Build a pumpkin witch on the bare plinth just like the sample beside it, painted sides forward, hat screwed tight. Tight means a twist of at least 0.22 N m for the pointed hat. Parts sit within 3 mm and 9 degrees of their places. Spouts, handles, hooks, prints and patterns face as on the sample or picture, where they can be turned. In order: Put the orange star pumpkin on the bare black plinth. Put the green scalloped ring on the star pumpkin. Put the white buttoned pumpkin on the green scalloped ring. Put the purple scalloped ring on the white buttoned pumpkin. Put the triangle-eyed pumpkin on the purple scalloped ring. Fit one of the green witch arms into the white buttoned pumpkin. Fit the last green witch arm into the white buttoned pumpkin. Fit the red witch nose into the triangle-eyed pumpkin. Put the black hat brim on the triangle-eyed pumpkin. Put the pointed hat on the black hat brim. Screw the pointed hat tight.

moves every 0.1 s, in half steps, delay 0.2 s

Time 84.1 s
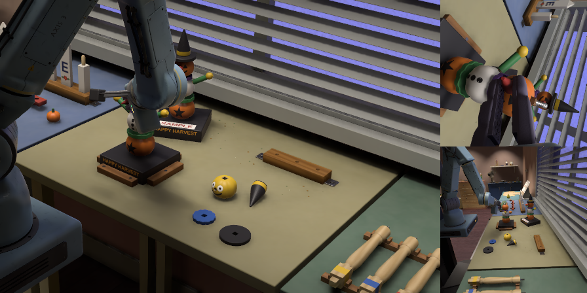C528 R457663606460550577467414539011e456563541

hold
hold
R502502502
hold
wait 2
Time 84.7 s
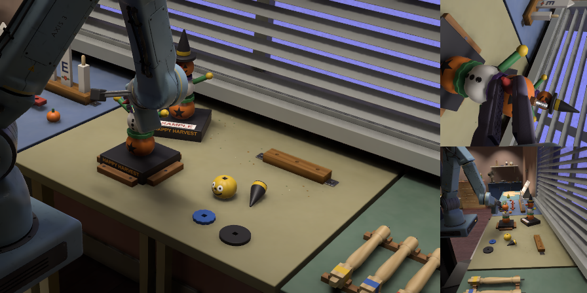C528 R458663606460550577467414539011e457563541

R503502503
R505504505
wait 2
R502502500
R500500498498500500512
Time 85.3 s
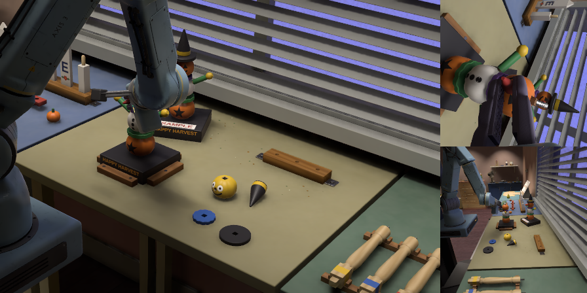C528 R458663607460550577467414539010e457563541

R501500496
hold
hold
hold
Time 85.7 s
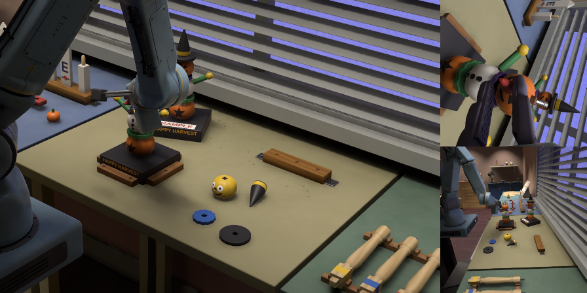C528 R458663606460551576467414539023e457563541

hold
R504490493
R510480482498502502500
R520466474487510503500
R530460474476518507540
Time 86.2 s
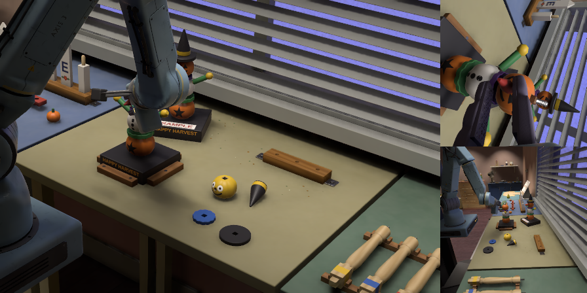C528 R458662605460551576467414539023e456562540

R531468491467524509540
R532484511460528514540
R530496523458530515540
R531506526459532519530
